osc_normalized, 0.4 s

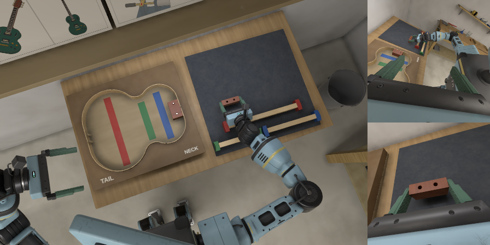R 540 -518 67, 82 -4 -57, -4 -100 1, 83. L 431 89 477, -10 -90 -42, -97 0 23, 110. Base. Camera 331 -211 1271, 16 -6 -99, -33 -94 0

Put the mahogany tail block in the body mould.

[0.031, 0.303, 0.404, 0.000, 0.001, 0.159, -0.33, 0.000, 0.000, 0.000, 0.000, 0.000, 0.000, -1.00, 0.000, 0.000, 0.000]
